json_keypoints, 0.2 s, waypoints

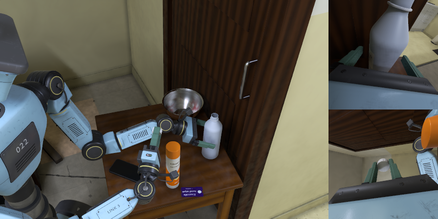R 403 294 978, -16 94 31, -5 30 -95, 32. L 540 540 776, 88 33 -34, 35 -94 0, 110. Camera 727 -443 1818, -28 69 -67, 93 37 -1
{"right": {"points": [421.9, 181.4, 941.0, 403.9, 286.1, 1002.5, 401.3, 301.8, 953.0]}, "left": {"points": [434.8, 499.7, 817.1, 563.4, 478.9, 776.3, 517.4, 600.5, 776.5]}}

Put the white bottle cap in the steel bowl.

{"right": {"points": [421.4, 181.5, 941.2, 402.7, 291.0, 987.7, 401.7, 297.2, 968.3]}, "left": {"points": [399.2, 486.7, 831.1, 527.6, 464.7, 790.3, 482.7, 586.7, 790.5]}}
